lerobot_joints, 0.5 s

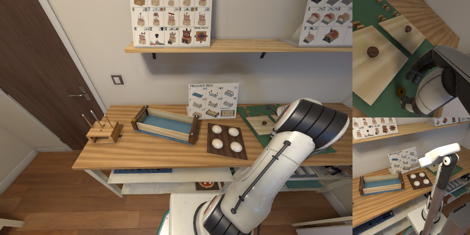R joints 46 34 89 -45 32 48, 535 -550 952, 0 0 -100, 28 -96 0, 44, tips 21 34 176, 33 99 178, 9 99 178, -14 57 94, -30 56 84. Torso joints 544. Base. Head 0 44. Camera 23 155 1615, 72 0 -69, 0 -100 0
{"j1.pos": 45.7, "j2.pos": 34.2, "j3.pos": 89.0, "j4.pos": -45.1, "j5.pos": 32.4, "j6.pos": 48.2, "grip.pos": 32, "thumb_x.pos": 21.2, "thumb_y.pos": 33.8, "thumb_z.pos": 176.3, "index_x.pos": 33.4, "index_y.pos": 98.7, "index_z.pos": 178.4, "middle_x.pos": 8.7, "middle_y.pos": 99.2, "middle_z.pos": 177.9, "ring_x.pos": -13.9, "ring_y.pos": 56.6, "ring_z.pos": 93.5, "little_x.pos": -30.0, "little_y.pos": 55.5, "little_z.pos": 84.4, "t1.pos": 544.3, "forward.pos": 0.0, "left.pos": 0.0, "turn_left.pos": 0.0, "pan.pos": 0.1, "tilt.pos": 44.0}

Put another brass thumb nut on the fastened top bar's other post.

{"j1.pos": 45.6, "j2.pos": 37.7, "j3.pos": 90.0, "j4.pos": -49.9, "j5.pos": 28.5, "j6.pos": 55.9, "grip.pos": 32, "thumb_x.pos": 21.4, "thumb_y.pos": 33.8, "thumb_z.pos": 176.3, "index_x.pos": 33.4, "index_y.pos": 98.8, "index_z.pos": 178.4, "middle_x.pos": 8.7, "middle_y.pos": 99.2, "middle_z.pos": 177.8, "ring_x.pos": -13.9, "ring_y.pos": 56.2, "ring_z.pos": 93.4, "little_x.pos": -30.4, "little_y.pos": 55.3, "little_z.pos": 84.7, "t1.pos": 544.2, "forward.pos": 0.0, "left.pos": 0.1, "turn_left.pos": 0.0, "pan.pos": 0.1, "tilt.pos": 44.0}
